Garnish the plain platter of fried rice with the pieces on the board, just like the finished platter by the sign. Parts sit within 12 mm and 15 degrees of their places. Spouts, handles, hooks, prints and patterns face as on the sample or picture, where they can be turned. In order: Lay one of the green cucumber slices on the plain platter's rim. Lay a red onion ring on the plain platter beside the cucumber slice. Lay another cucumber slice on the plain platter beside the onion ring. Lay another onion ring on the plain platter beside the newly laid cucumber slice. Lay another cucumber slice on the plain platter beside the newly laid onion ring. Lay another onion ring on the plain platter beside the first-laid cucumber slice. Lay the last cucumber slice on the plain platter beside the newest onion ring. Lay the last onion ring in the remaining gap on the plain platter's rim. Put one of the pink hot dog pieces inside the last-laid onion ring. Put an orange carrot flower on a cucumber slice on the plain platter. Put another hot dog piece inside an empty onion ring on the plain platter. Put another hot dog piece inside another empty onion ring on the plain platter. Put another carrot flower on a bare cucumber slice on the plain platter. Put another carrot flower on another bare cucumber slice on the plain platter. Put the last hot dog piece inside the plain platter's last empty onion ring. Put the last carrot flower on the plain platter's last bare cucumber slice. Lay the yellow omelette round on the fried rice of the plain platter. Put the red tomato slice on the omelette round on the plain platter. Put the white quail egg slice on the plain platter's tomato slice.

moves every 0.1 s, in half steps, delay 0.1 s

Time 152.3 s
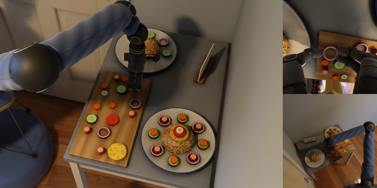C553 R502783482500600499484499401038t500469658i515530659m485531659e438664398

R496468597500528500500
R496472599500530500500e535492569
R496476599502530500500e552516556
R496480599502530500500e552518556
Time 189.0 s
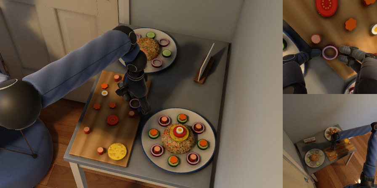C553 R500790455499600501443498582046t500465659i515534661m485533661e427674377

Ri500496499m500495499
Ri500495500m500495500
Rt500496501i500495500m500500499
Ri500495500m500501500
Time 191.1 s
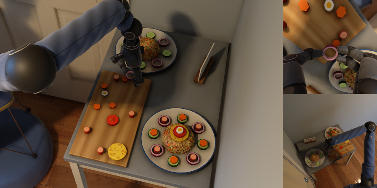C553 R496781486499600500458500591037t500469658i515528659m485529660e437663398

R484496597504516499500
R486498595504514499500e542508554
R488502587502514500500e552524546
R491508574502512500500e544522542
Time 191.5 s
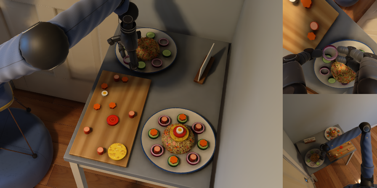C553 R494780507500600500468500595037t500469658i515528659m485529660e444660413

R492516549502508500500
R493520523
R497516505
hold
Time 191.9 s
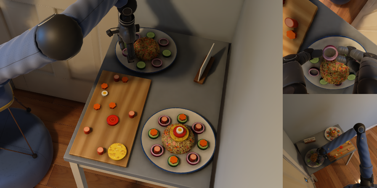C553 R492784518499600500475500597037t500469658i515528659m485529660e451662421

R498500500
hold
hold
R498508500
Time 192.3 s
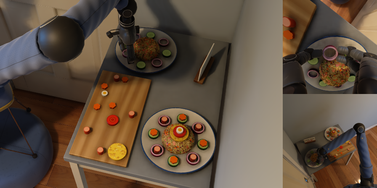C553 R492785518499600501474499597037t500469658i515528659m485529660e451663420

R500520500
R500524500
R498520500
R496510501
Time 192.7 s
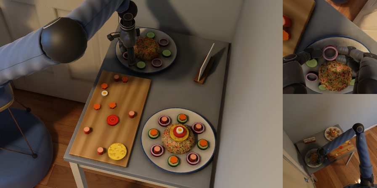C553 R493790518499600501474499597037t500469658i515528659m485529660e452664421

R496502501
hold
hold
R498496500t500501499i500499500m500498499
R498494500t500501500i500499500m500499500
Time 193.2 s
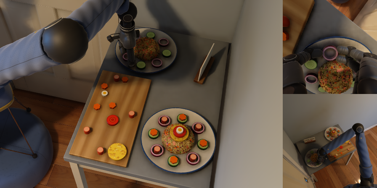C553 R493791518500600501474499597037t500469658i515528659m485529660e453665421

Rt500498500i500502500m500502500
R498494502t500497500i500503500m500503500
R498486502t500496500i500504500m500504500
R496476497
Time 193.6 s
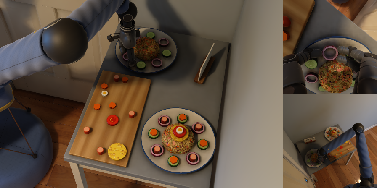C553 R493790518499600501474499597042t500466658i515531660m485531660e453665421

R490468481t500499500i500503500m500502500
R482464459
R475464435m500501500
R468468418
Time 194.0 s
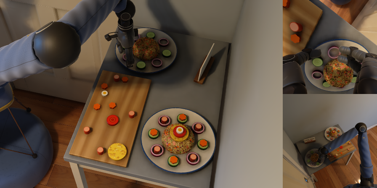C553 R490784512500600501474499597047t500465658i515534660m485533660e449663415

R466472409
R465474411
R469480422
R475486435e453496451
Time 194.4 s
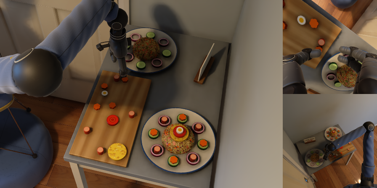C553 R484778493500600502474498597047t500465658i515534660m485534660e439667396

R485502464e467486481
R492512488e495496497
R498514500
hold
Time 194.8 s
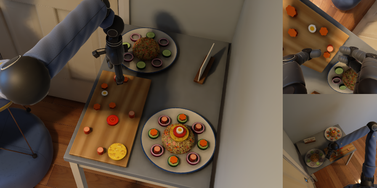C553 R481780486499600501474499597047t500465658i515534660m485534660e433667389

hold
hold
hold
hold
R498502502t500507500i500492500m500492500
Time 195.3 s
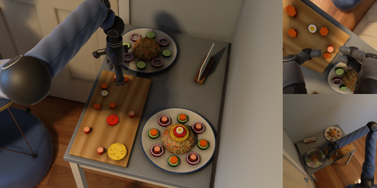C553 R481780486499600501474499597047t500465658i515534660m485534660e433667389

R498506502t500500501i500499500m500499500
R498510500t500505499i500495499m500495499
R496512499t500505500i500495500m500495500
R496514501t500505500i500496500m500495500
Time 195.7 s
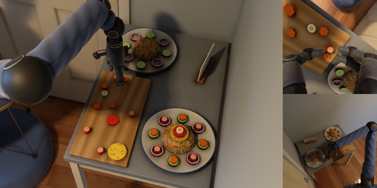C553 R481782486499600501474499597040t500468659i515530660m485530660e434667390

R496514501t500503501i500496501m500496501
R496512501t500502500i500497500m500497500
R498510500t500503500i500497500
R498512500t500502498i500497499m500496499
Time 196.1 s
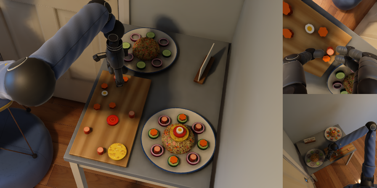C553 R481785486499600501474499597029t500473659i515525660m485525660e435669389

R498512500t500501500i500499500m500499500
R496508501t500502499i500497499m500497499
Rt500500501i500500501m500501501
hold
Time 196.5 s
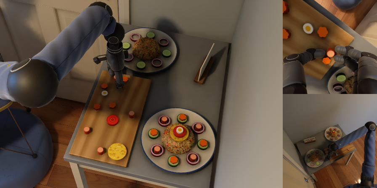C553 R481788486499600501474499597025t500475658i515523659m485522660e437670389

hold
Rt500504500i500496500m500496500
R498496502t500505500i500495500m500494500
R497496504t500505500i500495500
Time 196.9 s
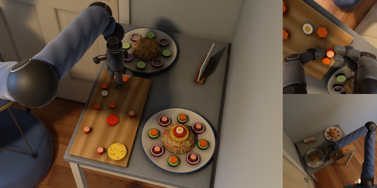C553 R481788486499600501474499597021t500477659i515521660m485521660e437670389

Rt500504500i500495500m500494500
Rt500498500i500495500m500499500
R498498500i500495500m500500499
Ri500495500
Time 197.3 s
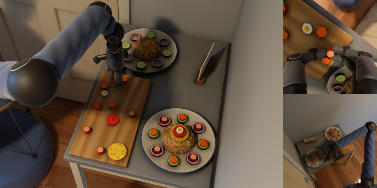C553 R481788487499600501474499597014t500479659i515515660m485517661e437670390

Rt500503499i500500499m500497499
hold
Ri500501499
hold
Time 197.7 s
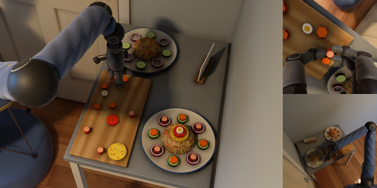C553 R481788486499600501474499597013t500479658i515514660m485516660e437670390

R498496502
R498488502
R499480504
R504472519
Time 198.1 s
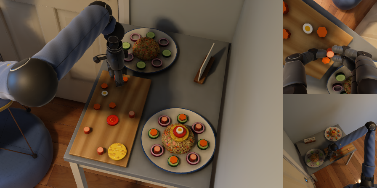C553 R481787487499600501474499597013t500480658i515514660m485516660e436669390

R512470541
R521472566
R528478581
R533482589
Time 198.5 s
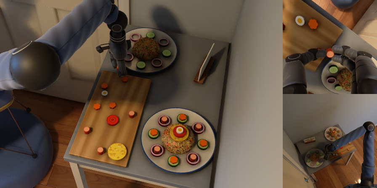C553 R485781497499600501474499597013t500480658i515514660m485516660e438664398

R531486588
R527490577e548512555
R520494561e548528534
R512508533
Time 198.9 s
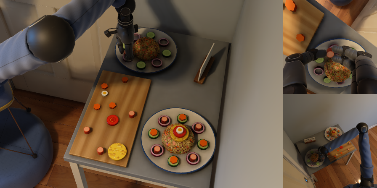C553 R492780516499600500474499597013t500480658i515514660m485516660e448661418

R501516513
R496510501
R496502499
hold
